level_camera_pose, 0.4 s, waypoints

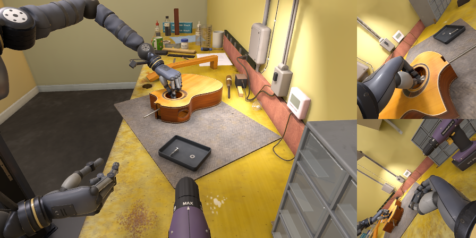R -175 352 372, 34 0 94, 94 0 -34, 14, tips 15 26 124, 15 67 126, 6 43 75, -10 41 66, -22 39 60. L -36 422 849, 21 96 -16, -75 27 60, 0, tips 13 -41 125, 16 -52 126, 6 -43 71, -10 -41 63, -21 -39 57. Camera 495, -2 53 85, 100 4 0
R456588343534500594594500466014t500500500i500500500m500500500r500500500l500500500 L491606462521596484425527560000t500500500i500500500m500500500r500500500l500500500

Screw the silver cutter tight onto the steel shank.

R457589343534500594594500466014m500499500 L492609462526594479426534559000t503495499i501507498l500500501
